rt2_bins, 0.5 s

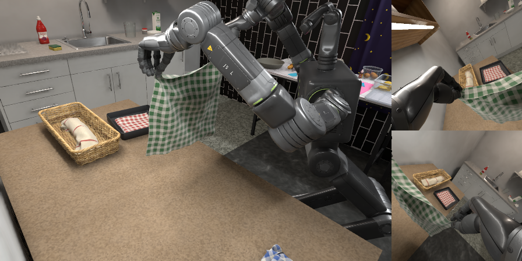R 415 160 398, 10 5 -99, 96 -28 8, 0, tips 15 40 125, 23 52 126, 4 51 126, -12 47 122, -28 49 109. L 566 403 397, 30 -22 -93, -85 38 -36, 0, tips 13 -40 125, 21 -51 126, 4 -49 126, -12 -47 121, -28 -49 109. Base. Camera 295 1043 603, 20 -84 -50, -97 -25 4

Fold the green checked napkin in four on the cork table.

0 128 128 128 128 128 128 255 128 128 128 128 128 128 128 128 128 128 128 128 128 128 128 128 128 128 128 128 128 254 128 128 128 128 128 128 128 128 128 128 128 128 128 128 128 128 128 128
